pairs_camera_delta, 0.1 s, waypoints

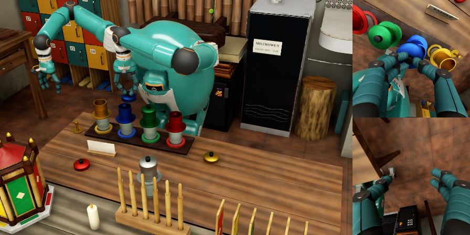R -604 -141 1801, 2 84 54, -82 -29 49, 78, tips 0 -48 146, 12 47 147, -12 47 147. L -201 -109 1530, 2 84 54, -100 3 -2, 6, tips 0 11 145, 12 -14 146, -12 -12 147. Base. Camera 1723, -2 -84 -54

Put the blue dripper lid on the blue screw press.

R: position x=-8 y=+1 z=+13 rotation rx=+0.0 ry=-0.1 rz=+0.1 grip=+1 thumb thumb_x=+0 thumb_y=+1 thumb_z=+0 index index_x=+0 index_y=+0 index_z=+0 middle middle_x=+0 middle_y=+0 middle_z=+0 | L: position x=-24 y=+2 z=+33 rotation rx=+0.4 ry=-2.7 rz=-1.1 grip=-6 thumb thumb_x=+0 thumb_y=-12 thumb_z=-5 index index_x=+0 index_y=+11 index_z=-4 middle middle_x=+0 middle_y=+9 middle_z=-3 | base forward=+0 left=+0 turn_left=+0.0
